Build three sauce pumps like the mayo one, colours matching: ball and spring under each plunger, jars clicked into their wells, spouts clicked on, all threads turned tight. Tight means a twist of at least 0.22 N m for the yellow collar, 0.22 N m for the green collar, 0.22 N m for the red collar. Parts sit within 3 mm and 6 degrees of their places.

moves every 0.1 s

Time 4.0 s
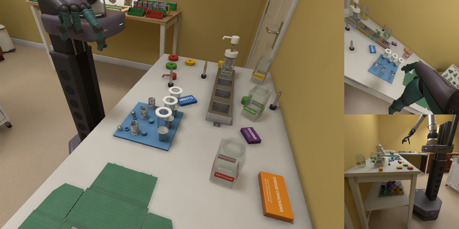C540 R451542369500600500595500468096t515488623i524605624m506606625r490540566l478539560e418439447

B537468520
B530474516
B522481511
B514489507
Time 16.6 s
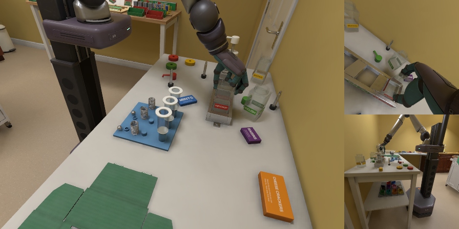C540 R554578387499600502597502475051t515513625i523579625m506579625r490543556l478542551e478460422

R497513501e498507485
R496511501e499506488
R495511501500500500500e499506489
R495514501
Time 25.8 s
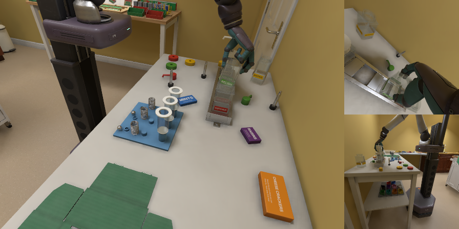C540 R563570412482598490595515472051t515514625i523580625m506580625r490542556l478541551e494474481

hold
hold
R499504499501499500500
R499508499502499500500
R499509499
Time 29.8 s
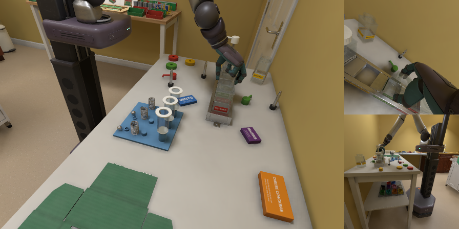C540 R560581410500600502597500474051t515514624i523580625m506580625r490542556l478541551e494468463

R498497499
R497497498
hold
hold
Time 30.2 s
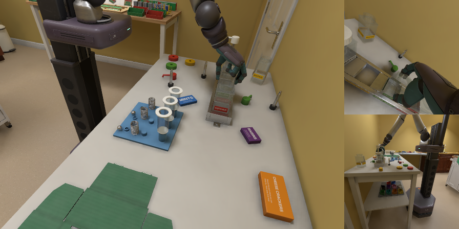C540 R560581410500600502597501474051t515514624i523580625m506580625r490542556l478541551e494467463

hold
Rt505551479i498471493m500473491r500501499e498497494
Rt505549482i498473494m500475492e494491483
Rt505548483i498474494e489487473
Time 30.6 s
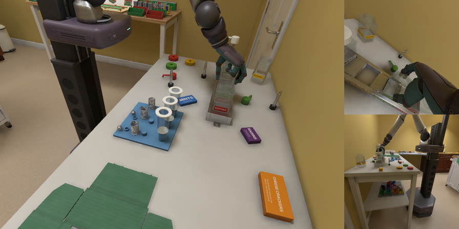C540 R560581410500600502597501474051t515514624i524580625m506580625r490543556l478541551e493466462

Rt504546483m499476492e486485467
Rt504545484i498475494e485486464
R498498499t503545485m499477493e485488464
Rt503544485i498475495e485490464
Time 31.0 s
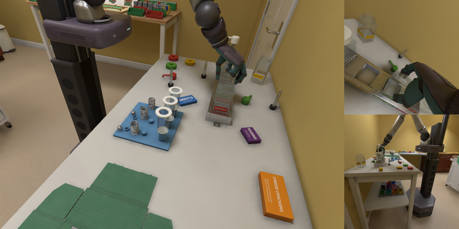C540 R560581410500600502597501474051t515514624i524580625m507580625r490543556l478541551e489462451

Rt503538489i498479496m499480494e485492466
R498497499t501517497i499491499m500491498
R498496499t500499500i500501500m500501500
R497490499t500497500i500503500m500503500
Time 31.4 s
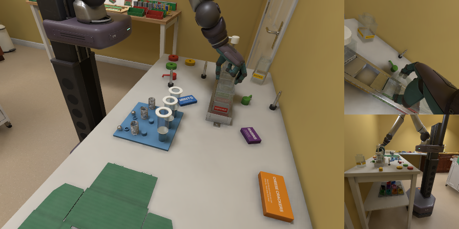C540 R560581410500600502597501474054t516513624i524581625m507581625r490543556l478541551e486460442

R497481500t500496500i500504500m500504500
R497468502t500485499i500514500m500513500r500499504l500499502
R496458506500499500500t500488500i500515500m500515500l501498505
R488461520500497500500t500493500i500508500m500508500r500498507l500499504
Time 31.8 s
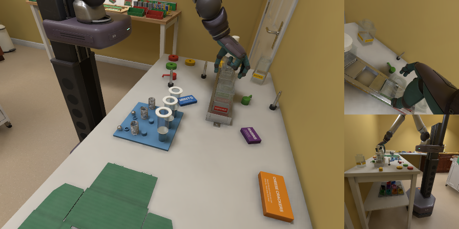C540 R560572411500600502597501474078t516501624i524594626m507593626r490542559l478540553e483456448

R479471537500494500500t500501500i500497500m500498500
R470484552500491500500r500501503l500500502
R466492559500490500500r500500502
R464497563500489500500r500500502
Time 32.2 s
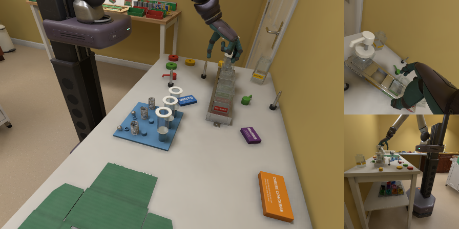C540 R553565422500600501598500481076t515501624i524592626m507592626r490541563l478540556e472448454

R464498564499489500500t500501500l500500502e464481499
R463498564499489500500
R464498563500489500500r500499501
R473496551500492501500l501500501e475490505
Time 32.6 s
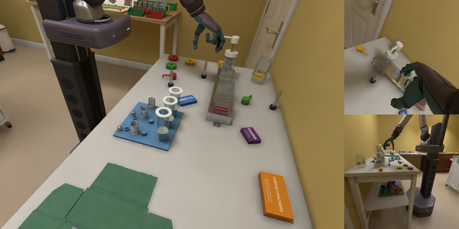C540 R540564445500600500600500494074t516502624i524591626m507592626r490541565l478540559e460442455

R486492534500495500500e480493489
R497488519l501499501e483496469
R502485511
R504484509
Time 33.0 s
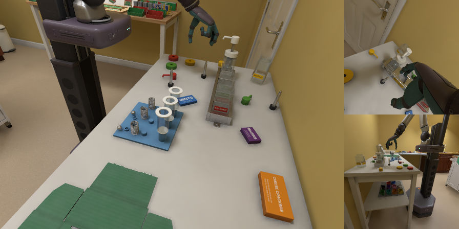C540 R537561454500600500600500498074t516502624i524591626m507592626r490540566l479539560e454440449

R504483510500501500500
R511478509500502500500
R524469506500505500500
R540466502501508500500e509506480
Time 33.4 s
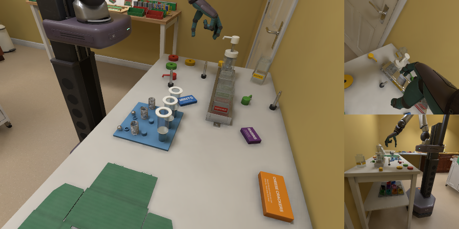C540 R541554457500600500600500496074t516502624i524591626m507592626r490540566l479539560e451440442

R555474500501511500500e528512484
R565485499501513500500e544518491
R570494499500514500500
R572498498500515500500
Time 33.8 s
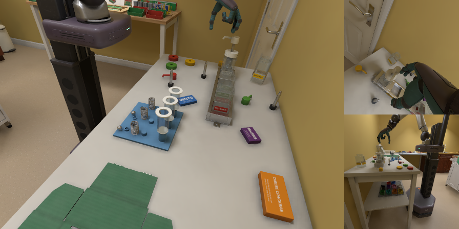C540 R560548457500600501598501483074t516502624i524591626m507592626r490540566l479539560e463445439

R572499498499515499500
R572500497499515499500
R572501498499515499500
R569508498500514499500e556547510
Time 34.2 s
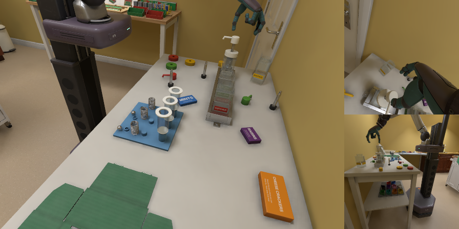C540 R584548458499600500594501466074t516502624i524591626m507592626r490540566l479539560e481455441

R565521498500514499500e556553512
R560533498500513499500
R557539498499512499500
R549541498499510499500
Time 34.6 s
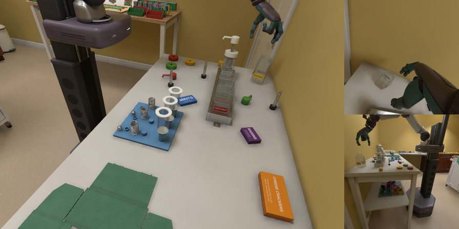C540 R605556458499600501588501453074t516502624i524591626m507592626r490540566l479539560e498473446

R535539499499507499500
R520533498
R509524499500502499500
R503515499
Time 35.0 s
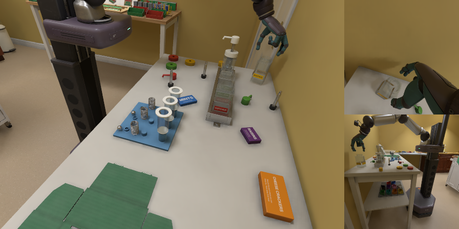C540 R614567458499600500585501448074t516502624i524591626m507592626r490540566l479539560e507487450

R500508499
hold
hold
hold
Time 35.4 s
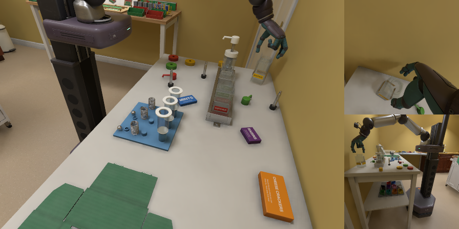C540 R615570458500600500585500447074t516502624i524591626m507592626r490540566l479539560e507489451

hold
R499508499500503499500
R499517499500505499500
R499528499
R499532499500503500500
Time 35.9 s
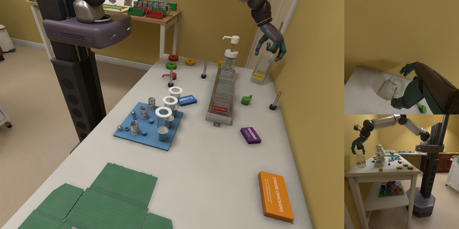C540 R615573458500600500583500444074t516502624i524591626m507592626r490540566l479539560e508491452

R499528499
R499521499
hold
hold
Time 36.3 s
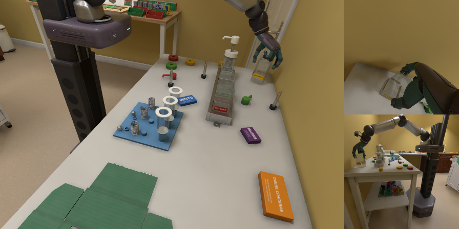C540 R615582458500600500582500443074t516502624i524591626m507592626r490540566l479539560e510496453

hold
R498500500
hold
hold
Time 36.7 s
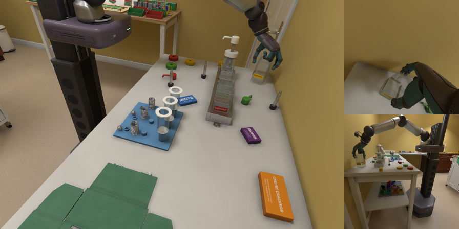C540 R615583458500600500582500443074t516502624i524591626m507592626r490540566l479539560e510496453

hold
Rt499502500i500501499m500499499
Rt499506500i500497499m500495499
Ri500496500m500495500
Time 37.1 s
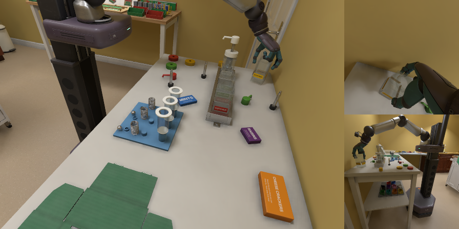C540 R615583458500600500582500443069t515506624i524590625m507589625r490540566l479539560e510496453

Rt500506500i500494500m500495500
Rt500505500i500494500m500495500
Rt500505500i500495500m500495500
Rt500505500i500494500m500495500
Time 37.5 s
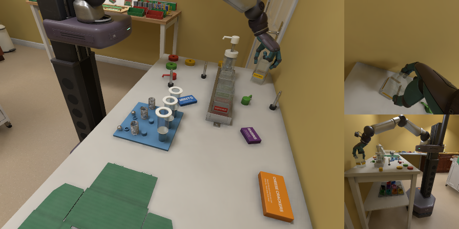C540 R615583458500600500582500443056t515512624i524583625m507582625r490540566l479539560e510496453

Rt500504500i500494500m500495500
Rt500501500i500499500m500499500
Rt502523497i499490499m499490498r500501498l500500498
Rt504544488i498480497m499481495r500500497
Rt506555478i497472494m499474491l501500497
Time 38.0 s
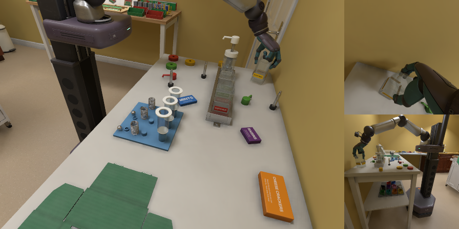C540 R615583458500600500582500443052t515514624i524581625m506581625r490540564l479539558e510496453

Rr500500497l501501497
R498493499t506554477i497469493m499471490r500500497
R497484499r500500497l501500498e498494495
R492469496499499500500i498468492r500500497l500500498
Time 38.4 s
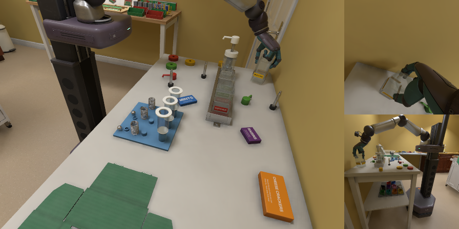C540 R615581458500600500582500443051t515515625i523581625m506581625r490540561l479540555e510495453

R485455493499497501500
R477444489499495502500i498469492r500501497l500500498
R471438487499494504500
R468436486498493504500l500501498
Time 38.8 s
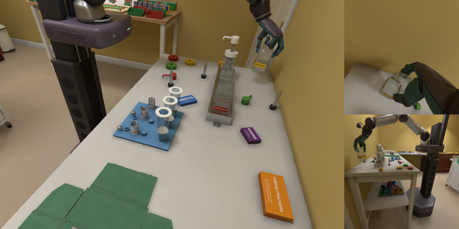C540 R609566455498600499584501446051t515515625i525581625m506581625r490541558l479540553e504482448

R466435486498493505500
R465435485498493505500r500501499e465458481
R465435485499493504500
R465435485499493504500t505554476r499501499l500501499
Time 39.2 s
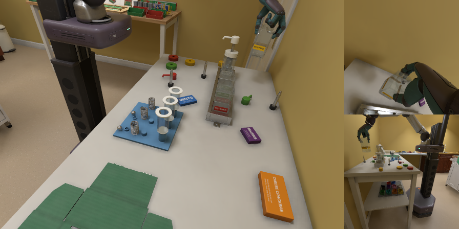C540 R600548451494600496588503452051t515515625i525581625m506581625r490541557l478541552e493467442

R465435485499493504500
R463450484499492505500
R459474483499491506500r500501499
R460507482498492506500
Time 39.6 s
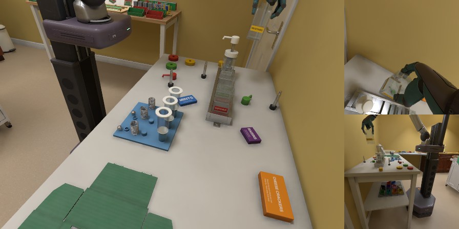C540 R587529445490599494592507461051t514515625i525581625m506581625r490542556l478542551e481456438

R464535484499493505500e484492486
R470555487499494504500e495500487
R473564488500494504500
R475567490500495503500
